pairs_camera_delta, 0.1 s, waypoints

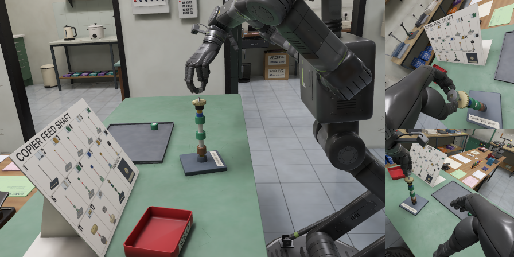R 117 -308 1367, 18 98 -5, -95 16 -28, 96, tips 15 -12 123, 21 106 124, 4 106 125, -13 107 122, -28 104 102. L 18 -129 1099, 6 94 35, 70 -29 65, 21, tips 15 -29 124, 24 -65 125, 6 -64 125, -10 -43 55, -22 -42 50. Base. Camera 540, -6 -93 -35

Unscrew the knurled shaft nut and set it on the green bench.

R: position x=-1 y=+0 z=+1 | L: position x=+24 y=+16 z=-39 rotation rx=+0.9 ry=+11.4 rz=+4.4 grip=-14 thumb thumb_x=+1 thumb_y=-9 thumb_z=-2 index index_x=+0 index_y=+7 index_z=-2 middle middle_x=+0 middle_y=+4 middle_z=-1 ring ring_x=+0 ring_y=+1 ring_z=+1 little little_x=+0 little_y=+0 little_z=+0 | base forward=+0 left=-1 turn_left=+0.0
